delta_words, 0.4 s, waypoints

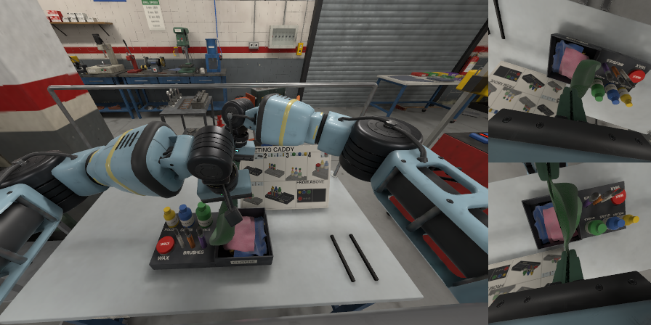R -36 369 402, -11 99 -11, -99 -11 -5, 3. L -31 354 274, 10 96 26, -99 12 -6, 2. Base. Camera 1455, 0 62 79, 100 0 0

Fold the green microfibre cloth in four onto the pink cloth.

R right 28 down 18 away 2 tipright 1 open 1 L right 29 down 19 tipleft 1 open 1 B500500500
